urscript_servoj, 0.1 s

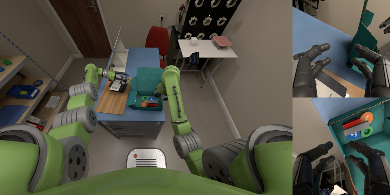R joints -14 -27 81 71 57 -148 6, 479 -106 1007, 23 1 -97, 37 92 10, 32, tips 18 -25 146, 18 24 146, -18 24 146, -18 -23 146. L joints 19 57 7 14 105 -121 47, 662 161 980, 6 -91 -41, -91 -22 36, 50, tips 19 33 147, 18 -33 147, -18 -33 147, -18 33 146. Torso joints 737. Base. Head 0 57. Camera 104 1 1571, 54 0 -84, 0 -100 0
servoj([-0.2523, -0.4683, 1.4157, 1.2459, 0.9985, -2.5806, 0.1000]) # right
rq_move(190) # right
set_thumb([0.018, -0.025, 0.146]) # right
set_index([0.018, 0.024, 0.146]) # right
set_middle([-0.018, 0.024, 0.146]) # right
set_ring([-0.018, -0.023, 0.146]) # right
servoj([0.3270, 0.9882, 0.1151, 0.2451, 1.8240, -2.1191, 0.8121]) # left
rq_move(155) # left
set_thumb([0.019, 0.033, 0.147]) # left
set_index([0.018, -0.033, 0.147]) # left
set_middle([-0.018, -0.033, 0.147]) # left
set_ring([-0.018, 0.033, 0.146]) # left
set_torso([0.737])
set_base([0.000, 0.000, 0.0000])
set_head([0.0017, 0.9985])

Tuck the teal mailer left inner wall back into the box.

servoj([-0.2288, -0.4485, 1.3315, 1.2732, 1.0013, -2.5795, -0.0844]) # right
rq_move(188) # right
set_thumb([0.018, -0.024, 0.147]) # right
set_index([0.018, 0.024, 0.147]) # right
set_ring([-0.018, -0.024, 0.147]) # right
servoj([0.3269, 0.9863, 0.1170, 0.2455, 1.8241, -2.1192, 0.8121]) # left
rq_move(154) # left
set_base([0.000, 0.000, 0.0002])
